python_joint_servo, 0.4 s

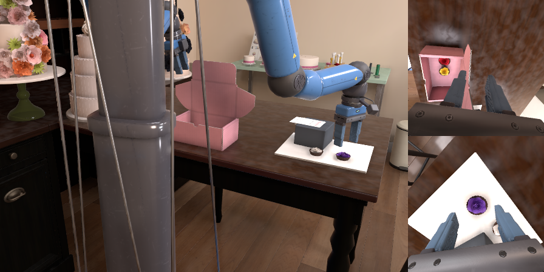R joints 40 15 78 0 -93 -86, 423 -506 875, 0 0 -100, -71 70 0, 66. L joints -7 23 98 10 -108 -95, 584 113 1051, 19 -20 -96, 94 -26 24, 36. Torso joints 793. Base. Camera -796 -325 1313, 91 23 -35, 25 -97 1
right.servo_j([0.704, 0.267, 1.361, 0.003, -1.632, -1.500])
right.gripper.move(0.066)
left.servo_j([-0.128, 0.395, 1.709, 0.180, -1.880, -1.657])
left.gripper.move(0.036)
torso.move(0.793)
base.move(0.000, 0.000, 0.000)

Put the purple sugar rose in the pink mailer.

right.servo_j([0.704, 0.275, 1.261, 0.002, -1.538, -1.499])
right.gripper.move(0.062)
